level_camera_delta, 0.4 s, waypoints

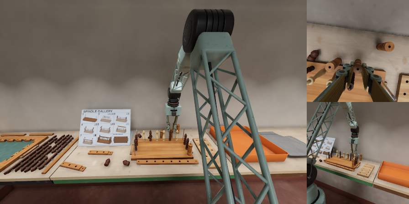R 157 540 760, 0 100 0, 100 0 2, 25. Base. Head -21 20. Camera 1482, 0 34 94, 100 0 0

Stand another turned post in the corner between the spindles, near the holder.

R521389491500500500475
